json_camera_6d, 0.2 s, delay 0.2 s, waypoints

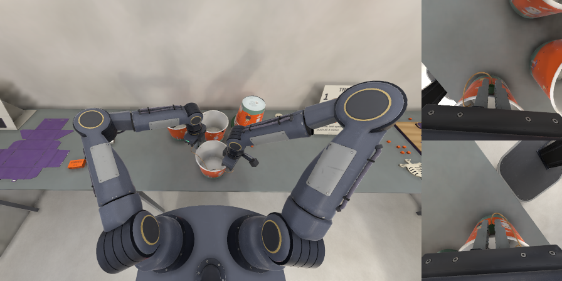R 95 120 701, 0 58 82, -57 67 -48, 10. L -71 25 767, 0 58 82, 57 -67 47, 10. Base. Head 0 54. Camera 777, 0 -58 -81
{"right": {"position": [0.095, 0.120, 0.701], "rotation": [0.822, 0.466, -0.327, -0.569, 0.671, -0.475], "gripper": 0.010}, "left": {"position": [-0.071, 0.025, 0.767], "rotation": [-0.824, -0.462, 0.328, 0.566, -0.674, 0.474], "gripper": 0.010}, "base": [0.000, 0.000, 0.000], "head": [-0.002, 0.950]}

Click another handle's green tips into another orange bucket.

{"right": {"position": [0.096, 0.121, 0.700], "rotation": [0.817, 0.470, -0.335, -0.577, 0.667, -0.472], "gripper": 0.000}, "left": {"position": [-0.072, 0.024, 0.768], "rotation": [-0.825, -0.462, 0.326, 0.565, -0.674, 0.475], "gripper": 0.000}, "base": [0.000, -0.001, 0.000], "head": [-0.001, 0.950]}
